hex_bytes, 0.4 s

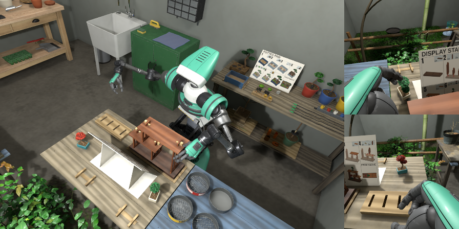R -310 1070 1324, 45 76 -47, -74 2 -67, 15, tips 15 26 124, 15 68 125, 6 44 74, -10 41 66, -21 39 59. L 132 992 732, -49 82 28, 49 0 87, 93, tips 15 7 124, 23 -101 125, 6 -101 125, -10 -40 66, -22 -39 60. Base. Camera 2112, 6 69 72, 100 -9 0

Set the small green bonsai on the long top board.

800800800800800800D828008008008008008008008008008008008008008008005C05ED96780080080006B800800800800800800800800800800800800800800800800800800
